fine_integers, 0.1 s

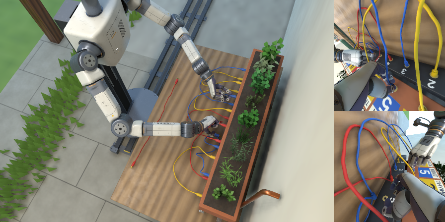R 699 -205 58, 69 -4 -72, 4 100 -1, 16, tips 17 25 107, 17 69 108, 6 43 74, -10 40 66, -21 39 60. L 718 -20 133, 99 4 -17, 6 84 54, 3, tips 15 -36 125, 24 -53 126, 6 -56 126, -10 -40 66, -22 -39 60. Base. Camera 746 -736 1422, -23 37 -90, 94 32 -10
69900,-20474,5849,390,23722,-327,1565,1683,2536,10660,1694,6864,10822,636,4336,7386,-974,4022,6571,-2117,3930,5973,71758,-2011,13280,4774,16939,4542,325,1499,-3629,12483,2375,-5314,12592,622,-5593,12604,-953,-3986,6633,-2153,-3890,5963,0,0,0

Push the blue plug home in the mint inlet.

69910,-20463,5859,391,23725,-325,1574,1687,2527,10662,1667,6853,10814,636,4356,7368,-979,4026,6567,-2111,3934,6032,71817,-1966,13295,4762,16962,4529,0,1591,-4314,12170,2272,-5093,12387,619,-5311,12390,-953,-3986,6483,-2103,-3890,5813,-1,-2,-2
